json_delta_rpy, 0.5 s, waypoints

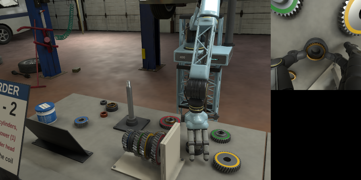R 771 179 955, 0 0 -100, 91 42 0, 51, tips 0 -39 160, 30 94 176, 0 36 162, -30 95 176. Base. Camera 1664 372 1628, -81 -44 -40, -45 89 -7

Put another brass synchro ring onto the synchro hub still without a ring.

{"arm": {"position": {"x": -2.4, "y": -3.8, "z": 16.7}, "rotation": {"roll": 0.0, "pitch": 0.0, "yaw": 0.5}, "grip": 0.36, "thumb": {"thumb_x": 0.0, "thumb_y": -1.2, "thumb_z": 2.7}, "index": {"index_x": 0.0, "index_y": 0.1, "index_z": -0.1}, "middle": {"middle_x": 0.0, "middle_y": 1.5, "middle_z": 3.0}, "ring": {"ring_x": 0.0, "ring_y": -0.4, "ring_z": 0.2}}}
